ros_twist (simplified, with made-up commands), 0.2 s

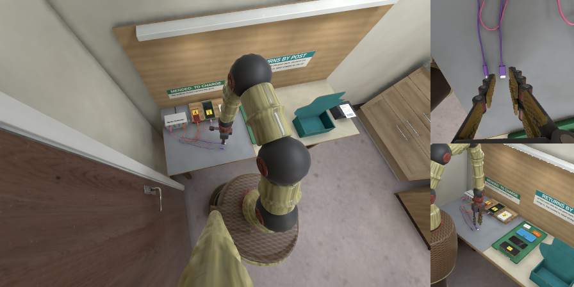R 441 200 67, -1 -1 -100, 100 7 -1, 27. Base. Camera 33 202 1055, 35 5 -93, 14 -99 0

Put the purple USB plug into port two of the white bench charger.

twist: {linear: {x: -0.004, y: 0.052, z: -0.080}, angular: {x: 0.02, y: -0.01, z: 0.14}}
gripper: {position: 0.024}
cmd_vel: {linear: {x: 0.000, y: 0.000}, angular: {z: 0.00}}
